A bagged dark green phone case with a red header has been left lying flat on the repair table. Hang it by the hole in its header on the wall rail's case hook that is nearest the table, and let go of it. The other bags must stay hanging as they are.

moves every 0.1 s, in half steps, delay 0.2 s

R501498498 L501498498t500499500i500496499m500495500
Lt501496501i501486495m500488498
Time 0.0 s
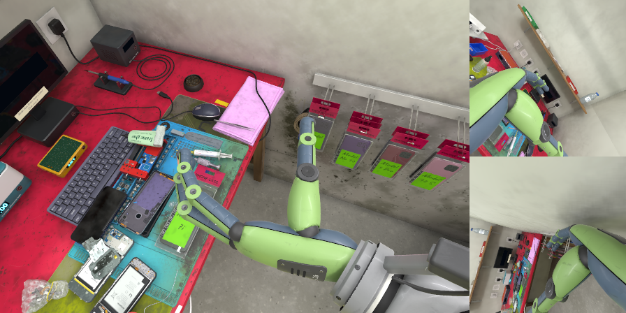C559 R653616345403507476481541589118t515472641i523610644m506610644e742532281 L497567293477507597597491523118t515527641i523390644m506390644e579528170

Lt501497501i501486496
Lt500497501i501486495m499491499
Lt500497501i501489495m499494500
Lt500497501m500495500
Lt500497501m500495500
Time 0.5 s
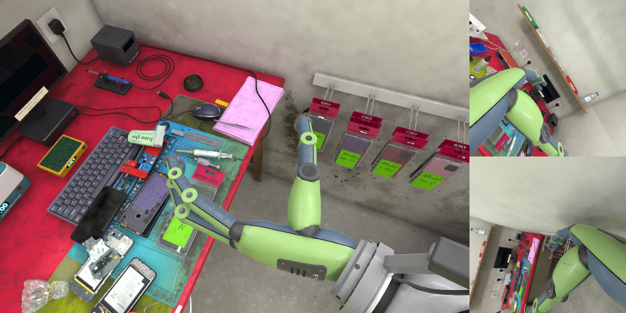C559 R653616345403507476481541589118t515472641i523610644m506610644e742532281 L497567293477507597597491523118t516524642i524373638m506376642e579528170

Lt500497501m500495500
Lt501496501m500496500
Lt501495502m500497500
Lt501494502m500498500
Lt501494502
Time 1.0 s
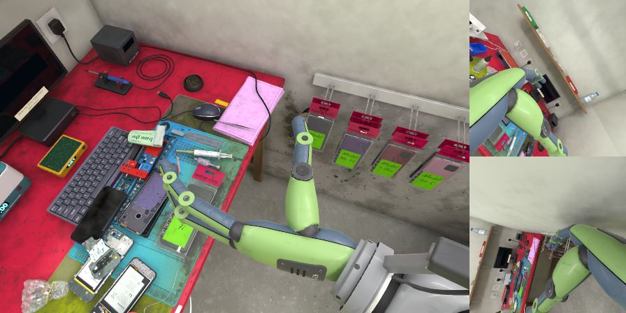C559 R653616345403507476481541589118t515472641i523610644m506610644e742532281 L497567293477507597597491523118t516518644i525367635m506369642e579528170

hold
Lt500496501
Lt500496501
Lt500496501
Lt501496501
Lt501496501
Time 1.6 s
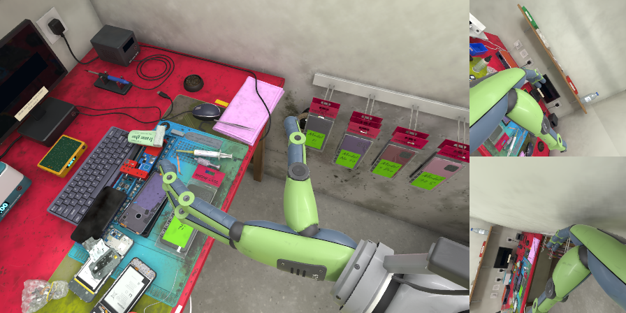C559 R653616345403507476481541589118t515472641i523610644m506610644e742532281 L497567293477507597597491523118t517510646i525367635m506367642e579528170

L502496494t501496501
Lt500496500
Lt500497500
Lt500497500
Lt500497501
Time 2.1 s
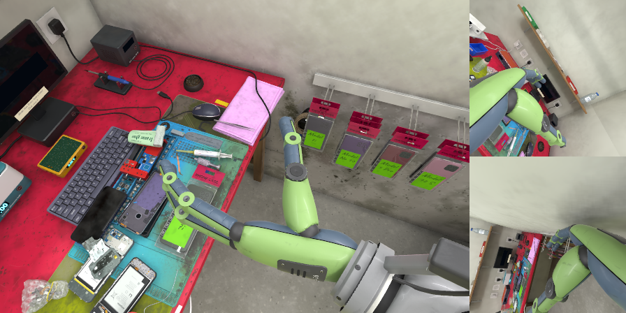C559 R653616345403507476481541589118t515472641i523610644m506610644e742532281 L497567293477507597597491524118t518504648i525367635m506367642e579528169

Lt500497501
Lt500497501
L500502500t500497500
L495514502493504502500t501497500
L487532506485508501500t501497500
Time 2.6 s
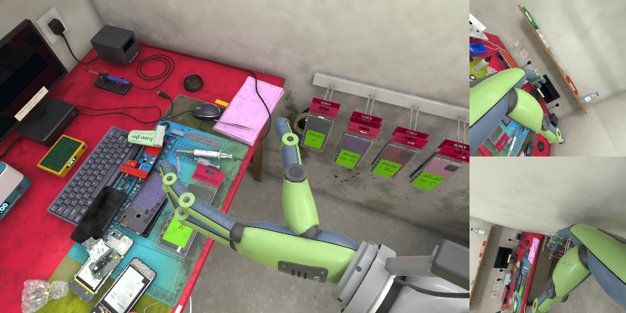C559 R653616345403507476481541589118t515472641i523610644m506610644e742532281 L497567293477507597597491523117t518499649i525367635m506367642e579528169

L475556510472514500500t501497501
L467574515463518501500t500497501
L461586519457522501500t500497501
L460592521452522501500t500497500
L462592522452522501500t500497500
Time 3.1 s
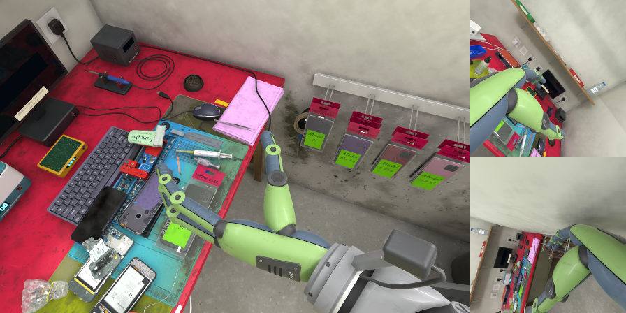C559 R653616345403507476481541589118t515472641i523610644m506610644e742532281 L494576295484521596598494517112t519495649i525367635m506367642e577527172

L462592522450522502500t500497500
L464588523452522503500t500497500
L466584523452520501500t500497501
L472570517461516502500t501497501
L478554513470512501500t501497500
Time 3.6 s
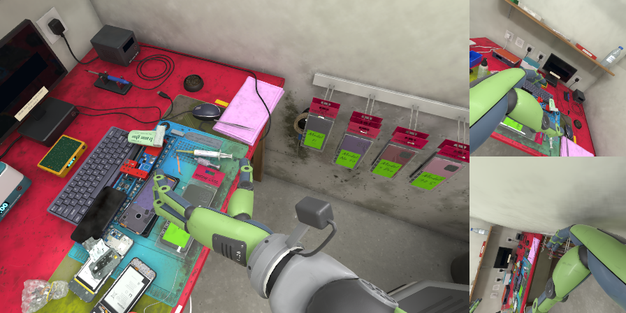C559 R653616345403507476481541589118t515472641i523610644m506610644e742532281 L487595299498550586600499504107t519490650i525367635m506367642e570527185

L483542511476510502500
L486536510478508500500t500500499
L484540513474510501500t499504499e495502564
L482552519467512503500t499503499e499502587
L478562524460514504500t500497500e504506615
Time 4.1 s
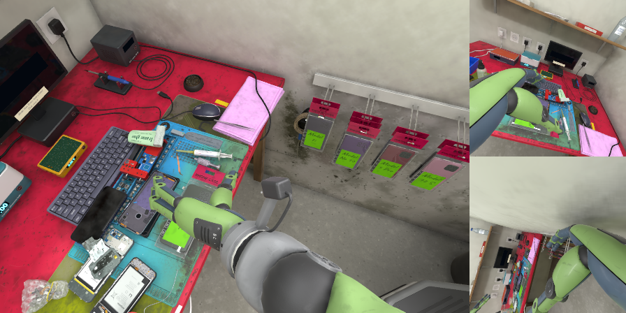C559 R653616345403507476481541589118t515472641i523610644m506610644e742532281 L483607301504566575600499495104t520486650i525367635m506367642e566528195

L476570529454518504500t500497501e506512633
L477570528451518505500t501497501e505520634
L477570526451518505500t501497501e503528634
L479570526451518505500
L481570527451518505500t500497500
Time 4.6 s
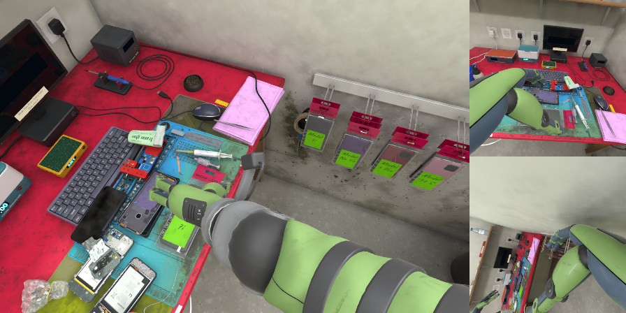C559 R653616345403507476481541589118t515472641i523610644m506610644e742532281 L479620305510584553599497486104t520486650i525367635m506367642e565530214

L481570527451518505500t500501499
L483568528450518507500t500499500
L486566527450516507500t500497500
L488564527450516509500t500497500
L490562526450516509500t500497500
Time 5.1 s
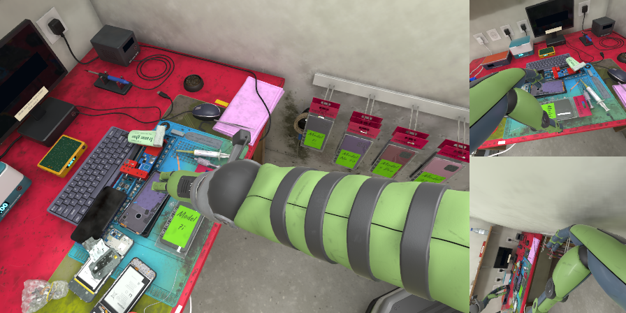C559 R653616345403507476481541589118t515472641i523610644m506610644e742532281 L476635309512597522597494475101t521484650i525367635m506367642e565537238

L492562527452518510500t500497500
L493560525451516511500
L493560525451516511500t500497500
L493560525450516513500t501497500
L493558525452516514500
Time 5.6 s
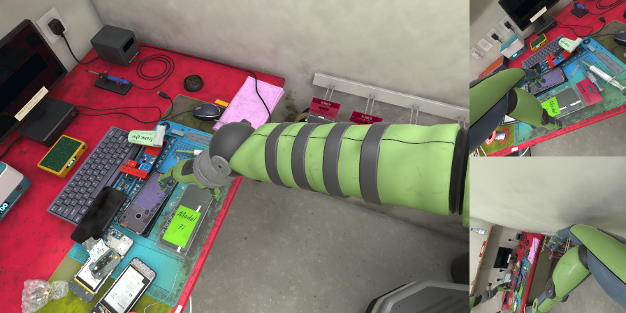C559 R653616345403507476481541589118t515472641i523610644m506610644e742532281 L473647312507599488594490467096t521478650i525367635m506367642e567551259

L496556522455514513500t500499500
L497552520456514514500t500501500
L498544516463512512500
L498534512471510508500
L500520506483506506500
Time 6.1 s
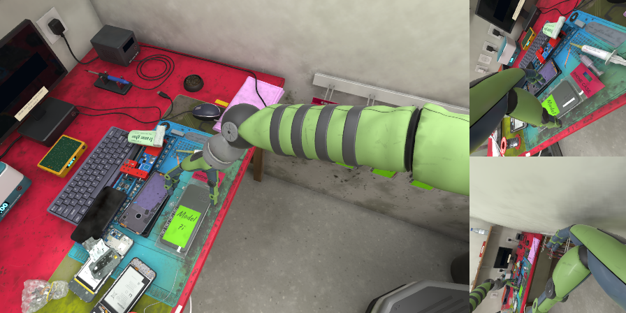C559 R653616345403507476481541589118t515472641i523610644m506610644e742532281 L471658315497591458591486462094t521476650i525367635m506367642e570568276

L499510502t500499500
hold
hold
hold
Lt500501500
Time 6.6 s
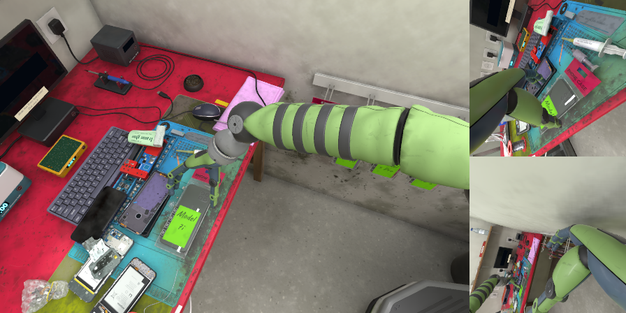C559 R653616345403507476481541589118t515472641i523610644m506610644e742532281 L471661316492586449591485460094t521477650i525367635m506367642e571576281

L501500498
L501506498
L501510496
L500514496t500499500
L500514496
L500514496498500499500
L501512496
L501512496t500501500
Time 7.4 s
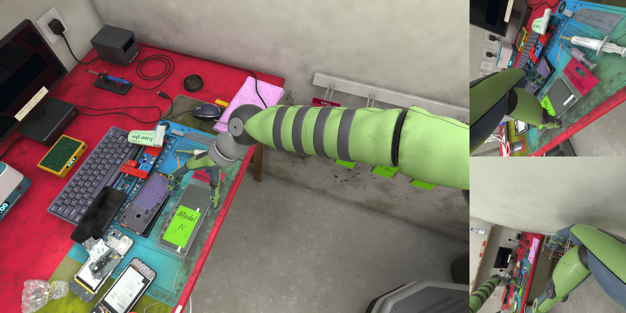C559 R653616345403507476481541589118t515472641i523610644m506610644e742532281 L471663316492586449591485460094t521476650i525367635m506367642e571576281

L501512496
L500514496
L499514497
L501514498
L501514498t500499500
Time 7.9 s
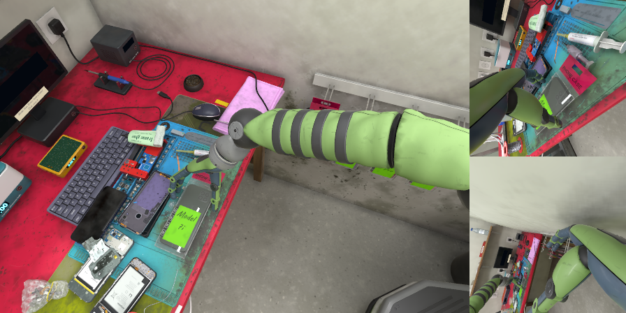C559 R653616345403507476481541589118t515472641i523610644m506610644e742532281 L471666315492585448590484460095t521477650i525367635m506367642e571578282

L501514498
L501514498
L501514498
L501514498t500501500
L501496498i501499500
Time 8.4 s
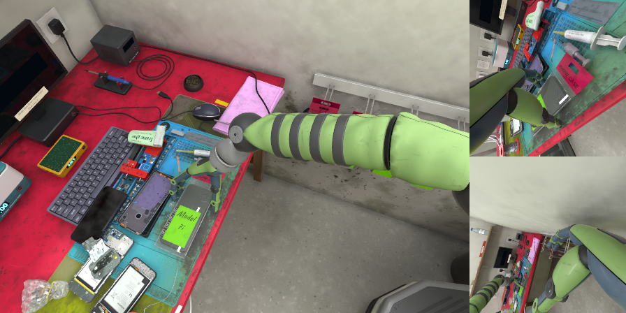C559 R653616345403507476481541589118t515472641i523610644m506610644e742532281 L471669315492585449591485460094t521476650i524367635m506367642e571580283

Li503499500
Li505499500
Lt500499500i505499500
hold
Li502500500
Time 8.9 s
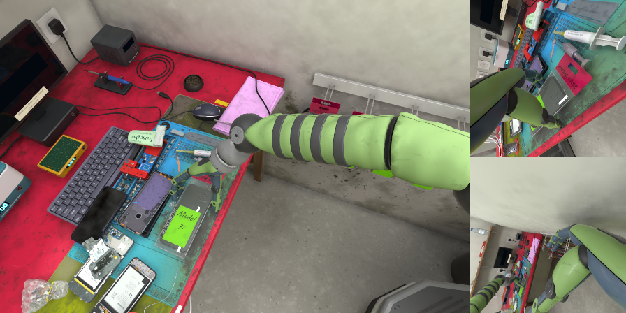C559 R653616345403507476481541589118t515472641i523610644m506610644e742532281 L471669315492585449591485460095t521477650i525367635m506367642e571579283

L501500498t500502500i499499499
Lt500497500i498499499
hold
Lt500495500
Lt502481497
L501498498t503476496i499503501
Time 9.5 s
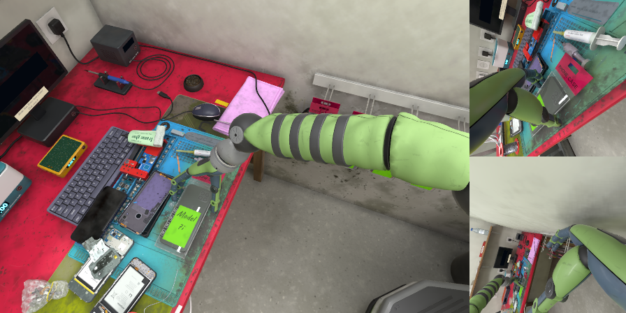C559 R653616345403507476481541589118t515472641i523610644m506610644e742532281 L471669315492585449591485460092t521473650i525365634m506367642e571579283

Lt503477495i499503502
Lt503480494
Lt503478493i500506503m500503501
Lt502479493i500510505m501505502
Li500512506m501509503
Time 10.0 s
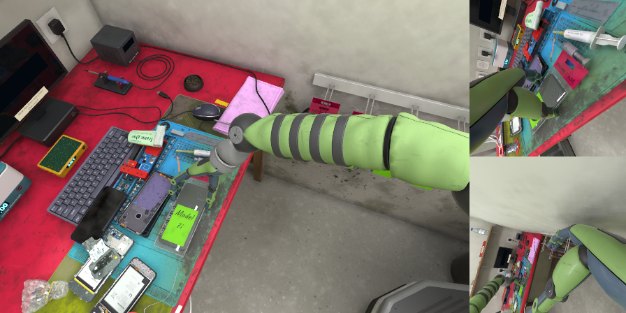C559 R653616345403507476481541589118t515472641i523610644m506610644e742532281 L471669315492585448590484460076t524454647i524362633m505364641e571579283

Li501513506m501512504
Lm501514505
hold
hold
L505490498502502505500
L512478496507502509500
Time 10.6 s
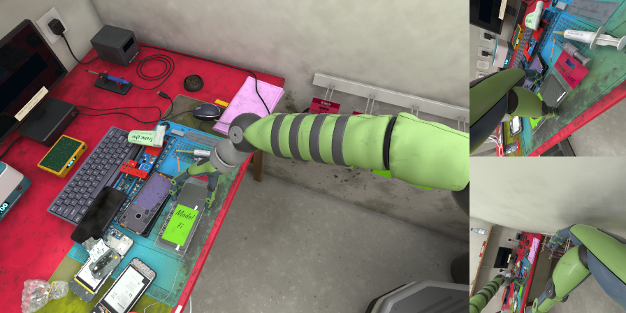C559 R653616345403507476481541589118t515472641i523610644m506610644e742532281 L471669315492585448590484460074t525454648i525365634m506366642e570579283

L523460496511504517500
L532444495517506523500
L546430496523508530500
L558418494528510534500
L571414493534512534500
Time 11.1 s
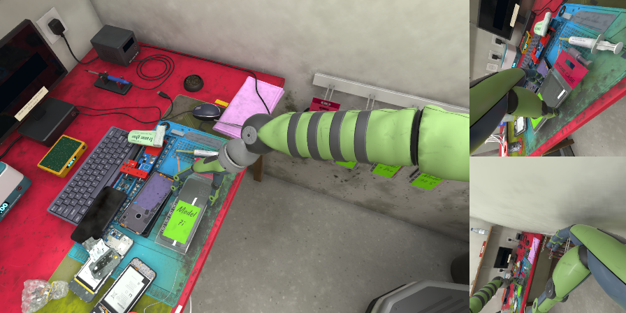C559 R653616345403507476481541589118t515472641i523610644m506610644e742532281 L473664315483587454590495458074t525455648i525365634m506367642e577575283

L580414492537512533500
L590420493541514528500
L598428494542514524500
L606440497544516519500
L611456499546516513500
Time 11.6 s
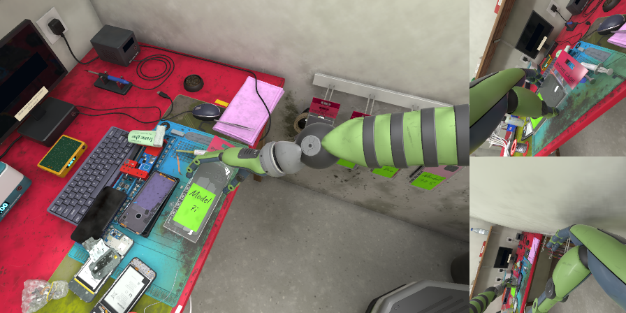C559 R653616345403507476481541589118t515472641i523610644m506610644e742532281 L486648316461589477585524453074t525455648i525365634m506367642e605563281

L616472505547518505500
L616488510548518499500
L615504513547518490500
L611518518544520485500
L607532523543520478500
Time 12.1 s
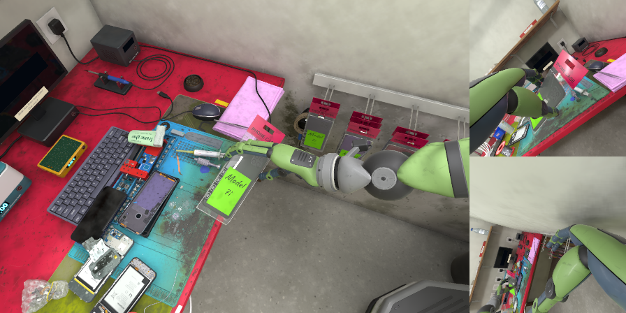C559 R653616345403507476481541589118t515472641i523610644m506610644e742532281 L508641319455589510577544455074t525455648i525365634m506367642e628557273

L601542527541520475500
L594552533541518471500
L587560535538518467500e442478495
L579568540537518465500
L574574543533520463500
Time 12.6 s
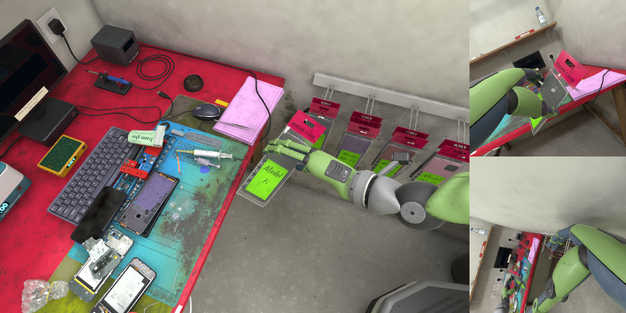C559 R653616345403507476481541589118t515472641i523610644m506610644e742532281 L528649326470587540578546458074t525455648i525365634m506367642e628549265

L567578549532520461500
L562582551530520460500e400532544
L554586557529520457500e399548552
L548590559527520457500
L541594562525520456500
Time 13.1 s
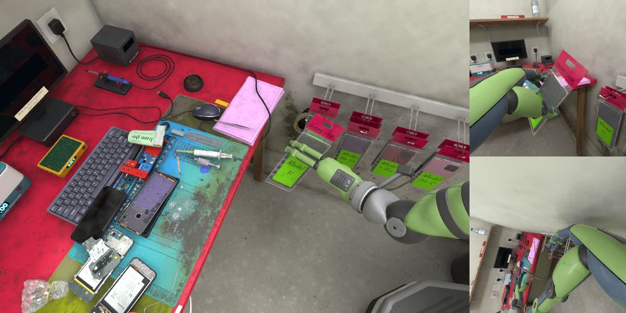C559 R653616345403507476481541589118t515472641i523610644m506610644e742532281 L545665338500579562583534456074t525455648i525365634m506367642e609551271

L535596565523520455500
L530598569521520455500e399598558
L524598571520520454500e405608554
L518596571516520457500e412608546
L511588566513518460500e418606537
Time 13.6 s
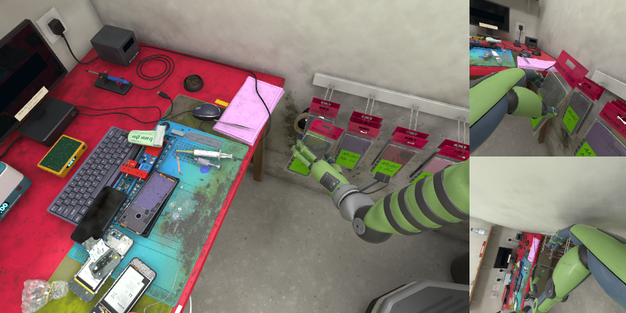C559 R653616345403507476481541589118t515472641i523610644m506610644e742532281 L553680350527566570584519450074t525455648i525365634m506367642e594563280

L506572552509516469500e434588527
L503552537507512477500
L500530522503506486500
L500514511
hold
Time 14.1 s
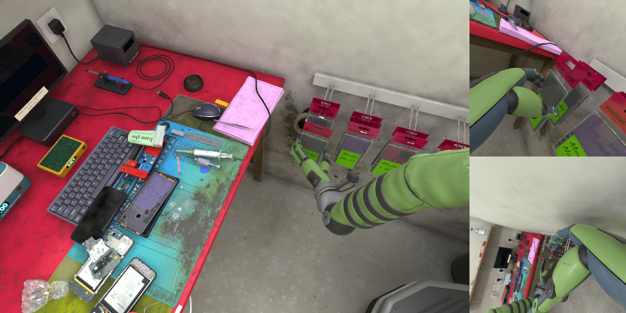C559 R653616345403507476481541589118t515472641i523610644m506610644e742532281 L556695361548552571581504442074t525455648i525365634m506367642e579581287

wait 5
L500498500
hold
hold
L505492510499502502500
L511486521499504502500
L516482532499504504500
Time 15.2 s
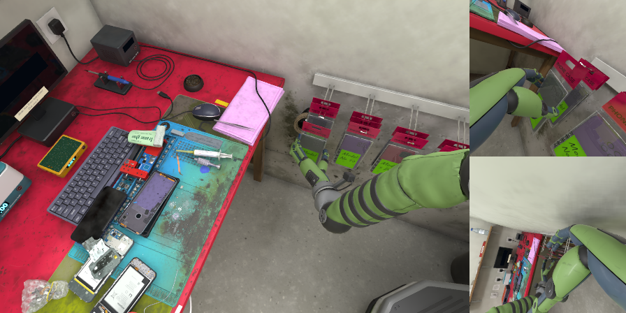C559 R653616345403507476481541589118t515472641i523610644m506610644e742532281 L556696363550551571581502441074t525455648i525365634m506367642e578584287

L517484534
L516488532499502502500
L514492526
L511498521
L511502517
